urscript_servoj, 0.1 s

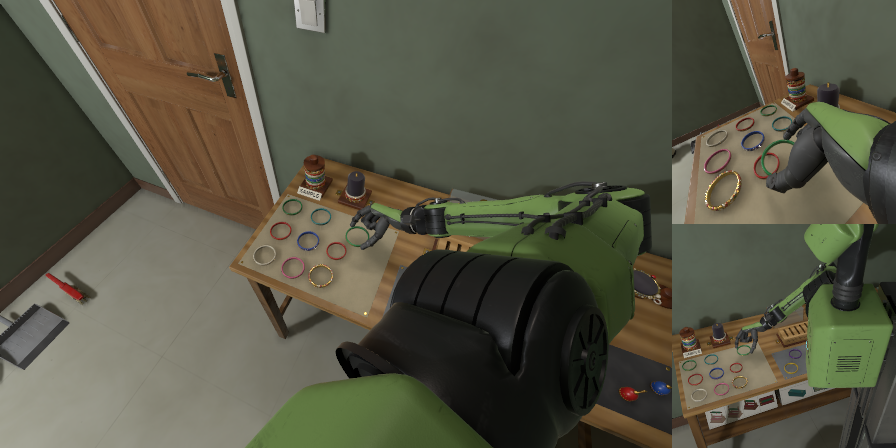R joints -42 67 91 13 115, 365 -421 84, 31 62 -72, 89 -46 -1, 41, tips 15 8 125, 15 84 125, 7 44 69, -10 41 61. Torso joints 771. Base. Head -46 54. Camera 101 -54 735, 41 -43 -80, -72 -69 0
servoj([-0.7336, 1.1635, 1.5896, 0.2234, 2.0089])
rq_move(146)
set_thumb([0.015, 0.008, 0.125])
set_index([0.015, 0.084, 0.125])
set_middle([0.007, 0.044, 0.069])
set_ring([-0.010, 0.041, 0.061])
set_torso([0.771])
set_base([0.000, 0.000, 0.0000])
set_head([-0.8086, 0.9341])

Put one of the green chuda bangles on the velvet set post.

servoj([-0.6624, 1.1849, 1.5420, 0.1569, 2.1190])
rq_move(185)
set_thumb([0.016, 0.012, 0.125])
set_index([0.015, 0.081, 0.125])
set_middle([0.006, 0.044, 0.069])
set_base([0.000, 0.000, -0.0004])
set_head([-0.8073, 0.9343])
